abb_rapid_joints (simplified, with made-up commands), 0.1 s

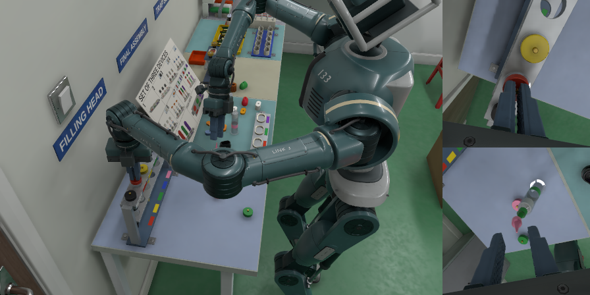R joints 106 26 -117 109 -73 42 92, 403 6 192, -2 44 -90, -35 -85 -40, 29. L joints 88 31 -87 63 87 -91 -49, 593 234 214, 1 0 -100, -99 -17 -1, 5. Torso joints 452. Base. Camera 244 899 991, 12 -72 -69, -99 -16 0
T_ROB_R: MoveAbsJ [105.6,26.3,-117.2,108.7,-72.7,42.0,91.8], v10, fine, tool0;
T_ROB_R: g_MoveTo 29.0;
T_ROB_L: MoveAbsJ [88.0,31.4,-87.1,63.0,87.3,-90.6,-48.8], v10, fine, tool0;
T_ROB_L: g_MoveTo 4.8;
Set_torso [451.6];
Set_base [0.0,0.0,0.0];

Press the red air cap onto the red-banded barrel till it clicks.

T_ROB_R: MoveAbsJ [105.5,26.3,-117.3,108.7,-72.7,42.0,91.8], v10, fine, tool0;
T_ROB_L: MoveAbsJ [87.6,31.4,-87.1,63.1,87.0,-90.1,-48.8], v20, fine, tool0;
T_ROB_L: g_MoveTo 0.0;
Set_base [0.0,-0.2,0.0];
